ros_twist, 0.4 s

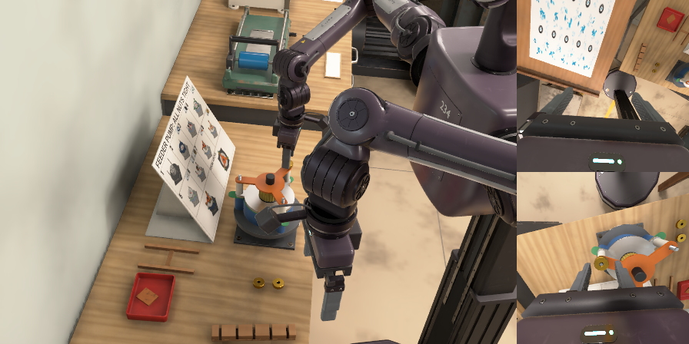R 315 -382 200, 0 0 -100, 38 93 0, 44. L 415 297 541, 0 0 -100, 0 -100 0, 110. Base. Camera 611 836 1245, -13 -74 -66, -99 14 4

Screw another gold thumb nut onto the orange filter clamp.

right_twist: {linear: {x: 0.054, y: 0.128, z: 0.057}, angular: {x: 0.01, y: 0.00, z: 1.45}}
right_gripper: {position: 0.044}
left_twist: {linear: {x: 0.000, y: 0.001, z: 0.000}, angular: {x: 0.00, y: 0.00, z: 0.00}}
left_gripper: {position: 0.110}
cmd_vel: {linear: {x: 0.000, y: 0.000}, angular: {z: 0.000}}
